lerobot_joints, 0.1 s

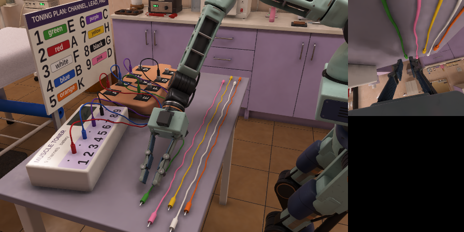R joints -2 68 34 97 70 25 34, 446 463 40, -8 82 -57, -100 -8 1, 23. Torso joints 386. Base. Camera 133 965 549, 38 -78 -49, -90 -44 -1
{"j1.pos": -2.2, "j2.pos": 67.6, "j3.pos": 34.3, "j4.pos": 97.1, "j5.pos": 69.6, "j6.pos": 24.8, "j7.pos": 33.6, "grip.pos": 17, "t1.pos": 386.3, "forward.pos": 0.0, "left.pos": 0.0, "turn_left.pos": 0.0}

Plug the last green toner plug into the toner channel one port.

{"j1.pos": -4.4, "j2.pos": 70.2, "j3.pos": 35.3, "j4.pos": 94.6, "j5.pos": 70.8, "j6.pos": 22.7, "j7.pos": 33.0, "grip.pos": 13, "t1.pos": 386.3, "forward.pos": -0.1, "left.pos": 0.1, "turn_left.pos": 0.0}
